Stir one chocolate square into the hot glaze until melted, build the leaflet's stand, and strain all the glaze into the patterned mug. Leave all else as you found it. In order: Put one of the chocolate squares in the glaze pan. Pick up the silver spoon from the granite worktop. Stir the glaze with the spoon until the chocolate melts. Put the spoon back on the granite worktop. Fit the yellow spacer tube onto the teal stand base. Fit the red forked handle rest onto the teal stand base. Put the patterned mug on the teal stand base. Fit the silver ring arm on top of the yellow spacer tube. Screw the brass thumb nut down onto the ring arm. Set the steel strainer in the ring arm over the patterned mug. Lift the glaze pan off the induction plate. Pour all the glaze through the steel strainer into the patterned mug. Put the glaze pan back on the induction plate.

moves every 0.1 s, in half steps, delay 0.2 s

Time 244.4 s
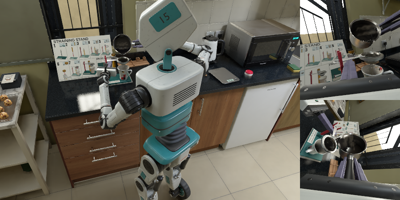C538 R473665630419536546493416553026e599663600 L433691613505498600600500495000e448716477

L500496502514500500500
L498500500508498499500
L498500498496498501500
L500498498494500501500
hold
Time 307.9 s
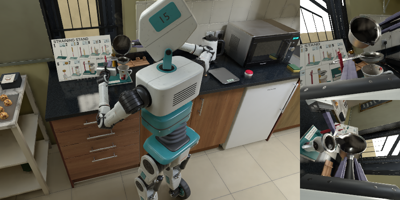C538 R472664630414528542490409540026e603664598 L433691613504501600600500496000e445714476

hold
hold
hold
hold
hold
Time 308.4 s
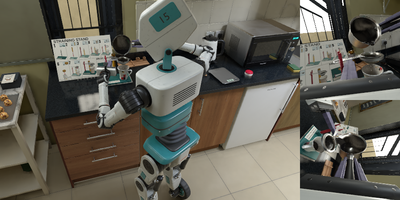C538 R472664630414528542490409540026e603664598 L433691613504501600600500496000e445714476

hold
hold
hold
hold
hold
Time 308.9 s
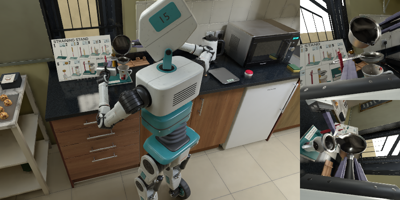C538 R472664630414528542490409540026e603664598 L433691613504501600600500496000e445714476

hold
hold
hold
hold
R500496500503498504500
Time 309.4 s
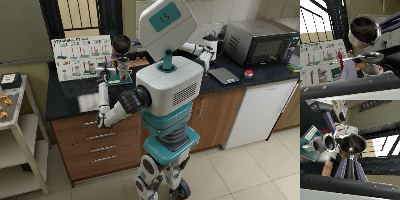C538 R472664630414528542490409540026e603664598 L433691613504501600600500496000e445714476

hold
R500498500500500502500
hold
hold
hold
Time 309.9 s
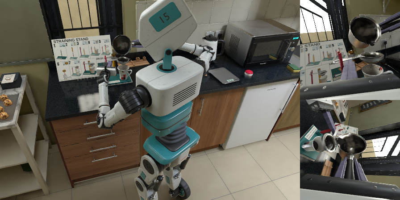C538 R472664630413528542490409539026e603664598 L433691613504501600600500496000e445714476

hold
hold
hold
hold
hold
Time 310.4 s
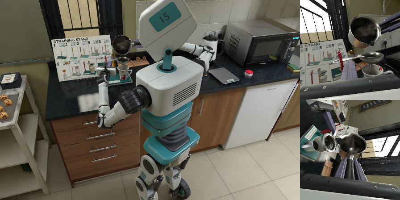C538 R472664630413528542490409539026e603664598 L433691613504501600600500496000e445714476

hold
hold
hold
hold
hold
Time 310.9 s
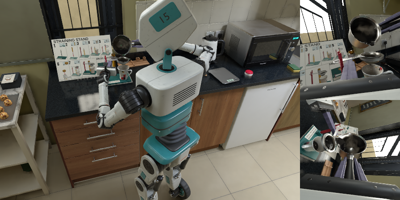C538 R472664630413528542490409540026e603664598 L433691613504501600600500496000e445714476

hold
hold
hold
hold
hold
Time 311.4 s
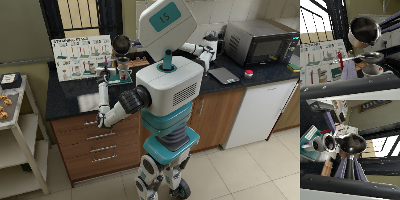C538 R472664630413528542490409540026e603664598 L433691613504501600600500496000e445714476

hold
R502496500503500504500
hold
R500496498
hold
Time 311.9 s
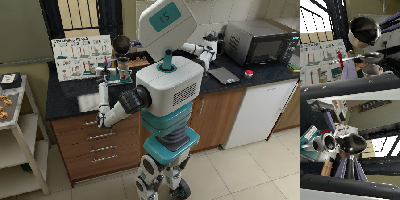C538 R472664630413527542490408539026e603664598 L433691613504501600600500496000e445714476

hold
hold
hold
hold
L502498500510500499500
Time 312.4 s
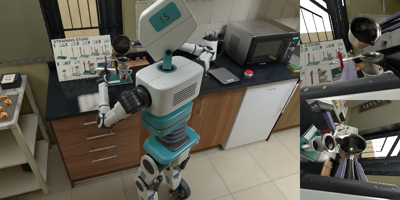C538 R472664629413527542490408539026e603664598 L433691613504501600600500496000e445714476

L502496500514500498500
L502500500494500501500
L500502498478500501500
R502496500 L500498498496500501500
L500496500518500499500
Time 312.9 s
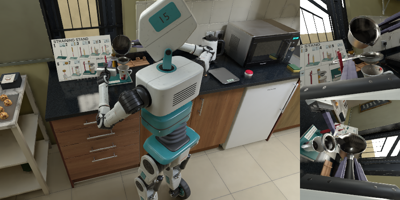C538 R472664629413527542490408539026e603664598 L433690613505501600600500495000e445714476

L498502500504500499500
L500502498482500501500
L502496498496500501500
R500496500500498502500 L500496500518498499500
L498502500504498499500
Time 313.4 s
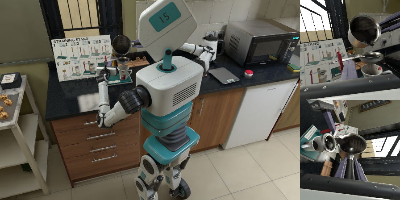C538 R472664630413527542490408539026e603664598 L433690613505503600600500495000e445714477

L498504498482500501500
L502498498496500501500
R502496498 L500496500518500499500
L500502500504500499500
L497502496482500501500
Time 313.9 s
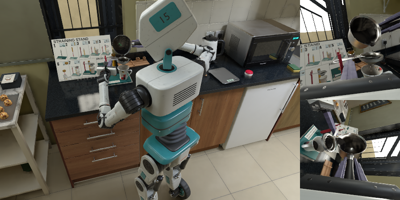C538 R472664629413527541489408539026e603664598 L434690613505497600600500495000e445714476

L502496498498500500500
L500496502518500499500
L498504500504500499500
L497502496482500501500
L502496498496500501500
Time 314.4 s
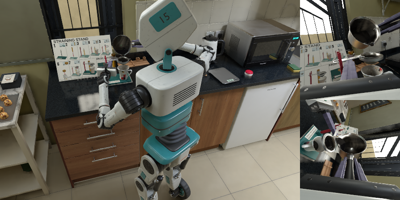C538 R472664629413527541489408539026e603664598 L433691613505499600600500495000e445714476

L500496502518498499500
L498504500504500499500
L499504496482500501500
L502496498496500501500
L500496502518500499500
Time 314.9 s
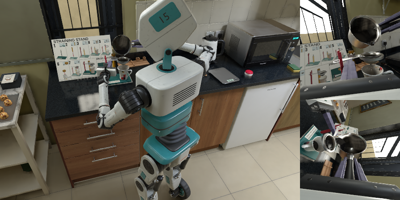C538 R472664629413527541489408539026e603664598 L433691613505503600600500495000e445714477

L498502500504500499500
L497502496482498501500
R502496500503500504500 L502496498498500500500
L500496502518500499500
L498502500504500499500
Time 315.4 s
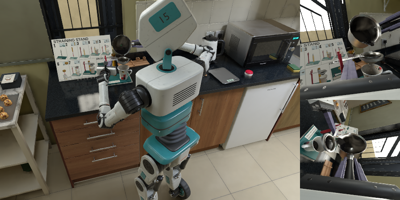C538 R472664630413527541490408538026e603664598 L434690613505501600600500495000e445714476

L499504496482500501500
L502498498496500501500
L500496502518498499500
L498502500504500499500
L497504496482500501500
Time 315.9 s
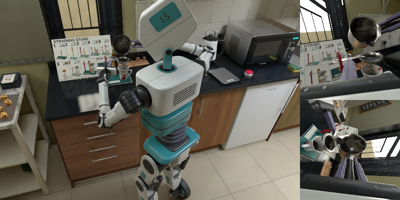C538 R472664629413526541490408538026e603664598 L434690613505500600600500495000e445714477

L502496498496500501500
L500494502518500499500
L498502500504500499500
L497504496484498500500
L502496498498500500500
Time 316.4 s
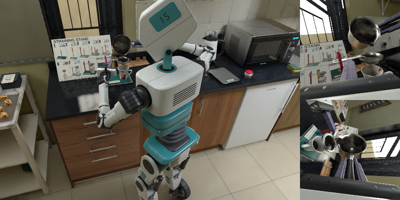C538 R472664630413527541490408538026e604664598 L433691613505499600600500495000e445714476

L500494502518500499500
L498502500502500500500
L499504496482500501500
L502496498498500500500
L500496502520500499500
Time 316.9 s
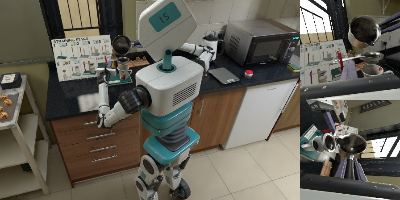C538 R472664630413527541490408538026e603664598 L433691613505503600600500495000e445714477

L498502500510498499500
L497500496494498499500
L502498498492500501500
L500500500496500501500
hold
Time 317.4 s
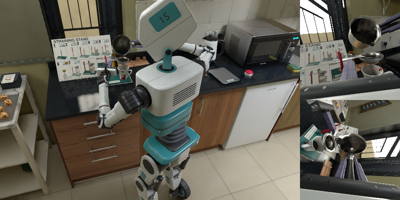C538 R472664630413527541490408538026e603664598 L433690613504499600600500496000e445715476

hold
hold
L500500498
hold
hold
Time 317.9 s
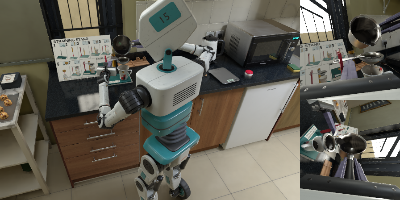C538 R472664630413527541490408538026e604664598 L433691613504500600600500496000e445714476

hold
hold
hold
hold
hold
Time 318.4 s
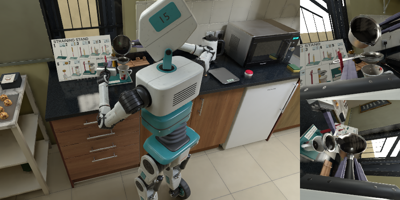C538 R472664630413527541490408538026e604664598 L433691613504500600600500496000e445715476

hold
hold
R500496498501498504500 L500500500
L500502500
hold
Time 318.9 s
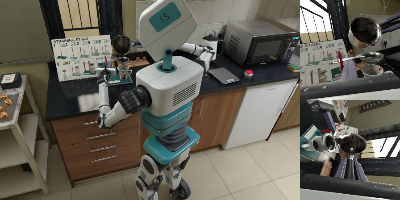C538 R472664629413526541490408538026e604664598 L433691613504500600600500496000e445715476

R500496500502500502500
hold
hold
R500496500501498504500
hold
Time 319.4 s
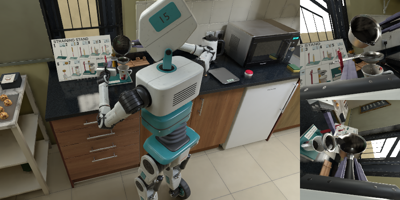C538 R472664629412526541490408537026e604664598 L433691613504500600600500496000e445715476

hold
R500496500502500502500
hold
hold
hold
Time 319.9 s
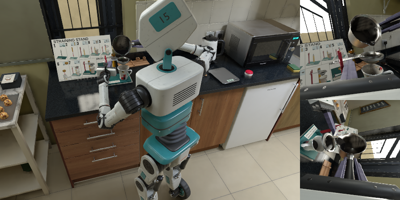C538 R471664630412526540489407536026e604664598 L433691613504500600600500496000e445715476

R500496500501498504500
hold
hold
hold
R500496500503500504500
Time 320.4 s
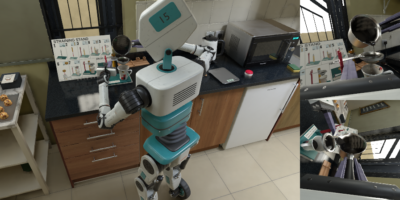C538 R471664630412525539489407535026e604664598 L433691613504500600600500496000e445715476

hold
hold
R500494498500498502500
hold
hold
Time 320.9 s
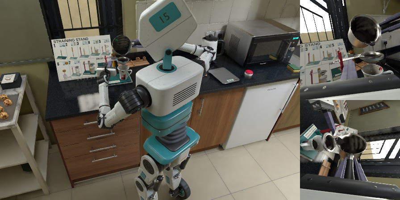C538 R471664630411524539490407535026e604664598 L433691613504500600600500496000e445715476

R502498500503500504500
hold
R500496500
hold
hold
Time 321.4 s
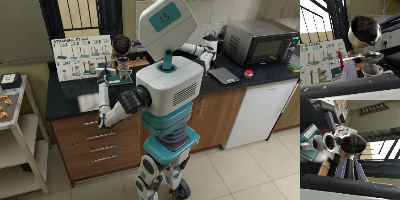C538 R472664630411524539490406533026e605664598 L433691613504500600600500496000e445715476

hold
R500496500502498502500
hold
R500496500501500504500
R500496498501500504500
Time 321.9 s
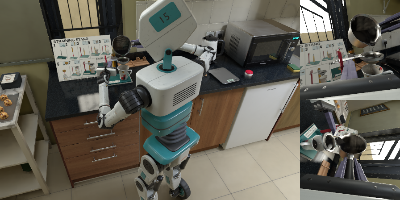C538 R471663630411524538489406532026e605664598 L433691613504500600600500496000e445715476

hold
hold
hold
R500496500503498504500
hold
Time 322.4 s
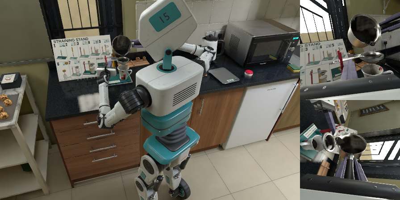C538 R471663630411523538489406532026e605664598 L433691613504500600600500496000e445715476

hold
hold
hold
hold
hold
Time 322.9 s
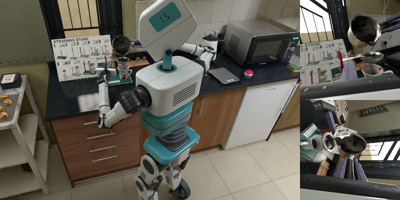C538 R471663630410522538490406531026e605664598 L433691613504500600600500496000e445715476

R500496500503498504500
hold
R502498500500500502500
hold
R500496500
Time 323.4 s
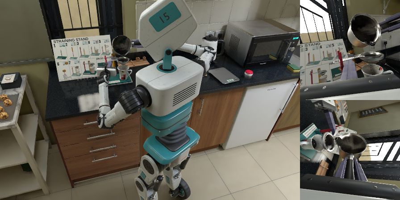C538 R471663630410522537490405530026e605664597 L433691613504500600600500496000e445715476

hold
hold
hold
hold
hold
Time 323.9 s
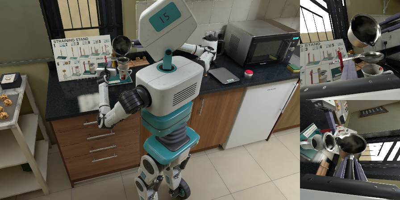C538 R471663630410522537490405530026e605664597 L433691613504500600600500496000e445715476

hold
hold
hold
hold
hold
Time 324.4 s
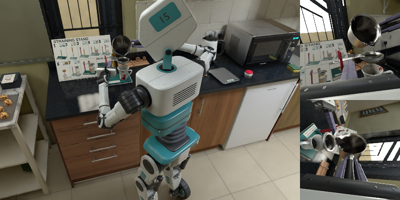C538 R471663630410522537490405530026e605664597 L433691613504500600600500496000e445715476

R500496500501498504500
hold
R500496500502500502500
hold
R500496498
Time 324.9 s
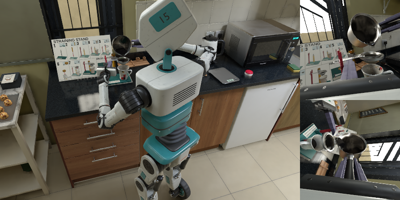C538 R471663630409521537490405530026e605664597 L433691613504500600600500496000e445715476

hold
hold
R500496500501498504500
hold
hold
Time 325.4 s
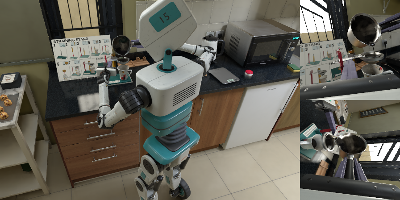C538 R471663630409521536490405529026e605664597 L433691613504500600600500496000e445715476

hold
hold
hold
R500496498502500502500
hold
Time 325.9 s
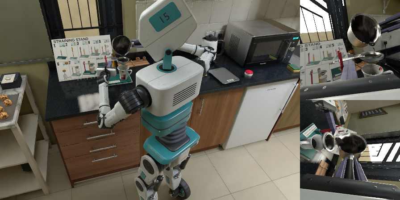C538 R471663630409521536490405529026e605664597 L433691613504500600600500496000e445715476

R500496500501498504500
hold
hold
hold
hold
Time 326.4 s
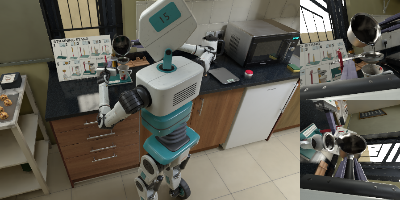C538 R471663630409520536490405528026e606664597 L433691613504500600600500496000e445715476

R500496498502500502500
hold
hold
R500496500501498504500
hold
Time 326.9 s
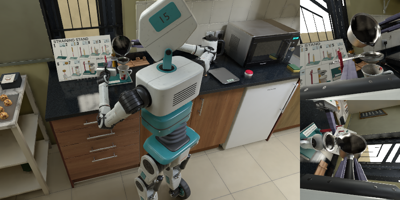C538 R471663630409520536489404527026e606664597 L433691613504500600600500496000e445715476

hold
hold
hold
hold
hold
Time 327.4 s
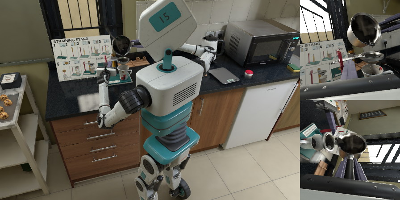C538 R471663630408520535490404527026e606664597 L433691613504500600600500496000e445715476

hold
R500496500
R500496500503498504500
hold
hold
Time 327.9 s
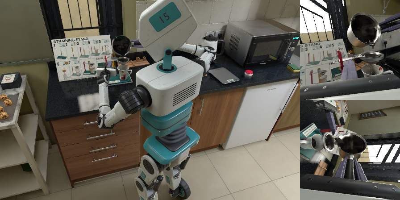C538 R470663630408519535490404526026e606664597 L433691613504500600600500496000e445715476

hold
hold
hold
hold
hold
